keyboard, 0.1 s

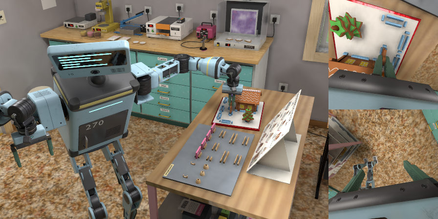R -524 751 1008, 0 100 0, -83 0 -56, 110. L 355 926 1703, 0 100 1, -94 -1 34, 7. Base. Camera 1012, -2 49 87, 100 4 0

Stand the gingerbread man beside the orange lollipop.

L> f3 x7
